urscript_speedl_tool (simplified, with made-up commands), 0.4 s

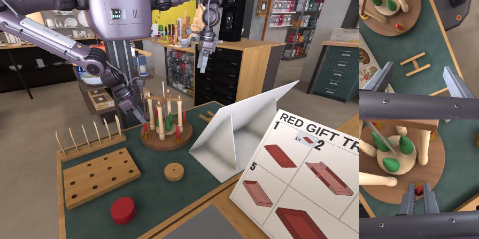R -164 366 638, 43 90 2, 5 0 -100, 12. L 96 201 832, -17 99 -1, -5 0 100, 84. Base. Camera 483, -1 50 87, 100 3 0

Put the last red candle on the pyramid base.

right: speedl(in_tool([-0.002, -0.003, 0.009, 0.00, 0.00, 0.00]), a=5)
right: rq_move(255)
left: speedl(in_tool([0.001, -0.001, 0.000, 0.00, 0.00, 0.00]), a=5)
left: rq_move(60)
set_base([0.000, 0.000, 0.000])
